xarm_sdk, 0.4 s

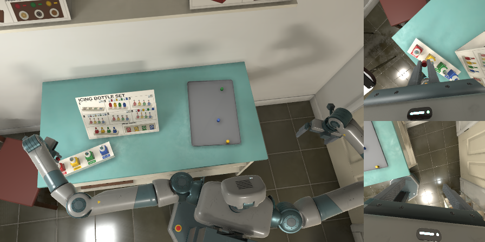R 480 -319 320, 0 0 -100, 0 -100 0, 128. L 63 898 193, 1 -1 -100, 99 -11 1, 18. Base. Camera -121 212 1659, 36 8 -93, 27 -96 2
right.set_servo_cartesian([480.4, -318.6, 320.0, 180.0, 0.1, 0.0])
right.set_gripper_position(850)
left.set_servo_cartesian([62.8, 898.2, 192.6, 179.6, 0.8, 83.5])
left.set_gripper_position(116)
base.move(0.0, 0.0, 0.0)

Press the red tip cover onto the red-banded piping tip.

right.set_servo_cartesian([480.4, -318.3, 320.2, 180.0, 0.1, 0.0])
left.set_servo_cartesian([34.5, 936.4, 165.8, 180.1, 0.1, 84.1])
left.set_gripper_position(2)
base.move(-0.2, 0.1, 0.0)
